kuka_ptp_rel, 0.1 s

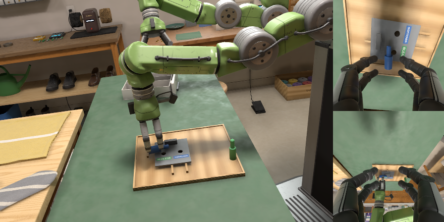R joints 21 2 88 29 140 163 -66, 540 -243 211, 11 49 -87, -98 22 0, 46, tips 18 -31 146, 18 31 147, -18 31 147, -18 -31 147. L joints -16 56 2 41 136 125 52, 666 35 63, -2 1 -100, 17 98 0, 48, tips 18 32 147, 18 -32 146, -18 -32 146, -18 32 147. Torso joints 695. Base. Camera 817 782 551, -23 -86 -46, -94 33 -13

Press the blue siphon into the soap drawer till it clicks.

L: PTP_REL {A1 0.07, A2 0.43, A3 -1.09, A4 -0.72, A5 1.23, A6 -2.12, A7 1.16}
L: GRIP(39.5)
L: SET_thumb({thumb_x 0.0, thumb_y -1.7, thumb_z 0.0})
L: SET_index({index_x 0.0, index_y 1.6, index_z 0.0})
L: SET_middle({middle_x 0.0, middle_y 1.6, middle_z 0.0})
L: SET_ring({ring_x 0.0, ring_y -1.7, ring_z 0.0})
